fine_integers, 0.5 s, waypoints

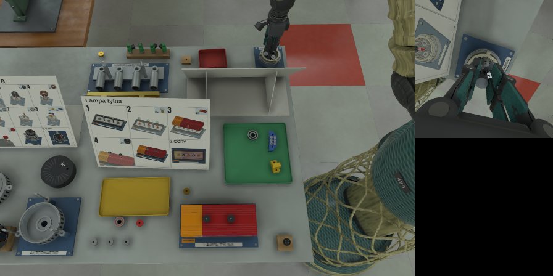R 271 -699 106, 1 0 -100, -29 -96 0, 21. Base. Camera 789 74 1146, -12 -39 -91, -95 31 0
27101,-69878,10632,-31074,4555,-106,2073,0,0,0

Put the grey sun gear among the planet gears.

27080,-69928,9213,-31075,4554,-107,1103,-4,3,-1
